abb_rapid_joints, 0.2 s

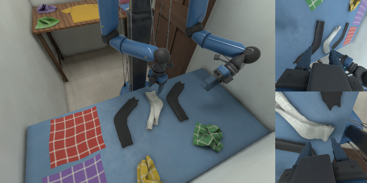R joints -30 -14 114 0 -100 98, 314 -83 840, 0 0 -100, -93 -37 0, 58. L joints 9 5 98 44 -108 0, 452 128 913, -4 -67 -74, -4 -74 67, 51. Torso joints 739. Base. Camera 718 -380 1444, -55 25 -79, 39 92 2
T_ROB_R: MoveAbsJ [-29.6,-13.9,114.3,0.0,-100.3,97.9], vmax, fine, tool0;
T_ROB_R: g_MoveTo 58.4;
T_ROB_L: MoveAbsJ [9.3,4.8,97.7,43.6,-107.7,-0.5], vmax, fine, tool0;
T_ROB_L: g_MoveTo 51.1;
Set_torso [739.3];
Set_base [0.0,0.0,0.0];

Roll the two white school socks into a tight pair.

T_ROB_R: MoveAbsJ [-27.7,-11.5,110.2,0.0,-98.6,101.9], vmax, fine, tool0;
T_ROB_R: g_MoveTo 48.2;
Set_base [0.0,-0.1,0.0];
